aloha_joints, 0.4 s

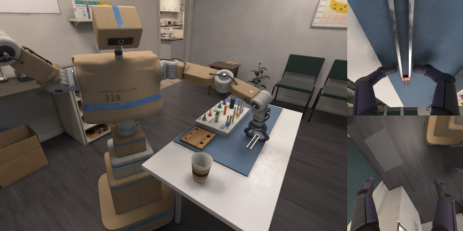R joints 138 14 124 67 66 57 100, 417 -526 252, 0 0 -100, 0 100 0, 126, tips 0 -74 146, 0 74 147. L joints 92 44 -124 30 -76 10 106, 391 653 14, -15 31 -94, -90 -44 1, 30, tips 0 23 130, 0 -23 130. Torso joints 382. Base. Camera 961 -133 634, -79 37 -49, 41 91 2
[1.613, 0.762, -2.172, 0.527, -1.325, 0.181, 1.849, 0.24, 0.000, 0.023, 0.130, 0.000, -0.023, 0.130, 2.414, 0.245, 2.158, 1.168, 1.147, 0.991, 1.744, 1.00, 0.000, -0.074, 0.146, 0.000, 0.074, 0.147, 0.382, 0.000, 0.000, 0.000]

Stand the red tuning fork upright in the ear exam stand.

[1.614, 0.763, -2.172, 0.528, -1.325, 0.180, 1.849, 0.14, 0.000, 0.018, 0.130, 0.000, -0.015, 0.130, 2.414, 0.245, 2.158, 1.168, 1.146, 0.991, 1.744, 1.00, 0.000, -0.074, 0.146, 0.000, 0.074, 0.147, 0.382, 0.000, 0.000, -0.001]
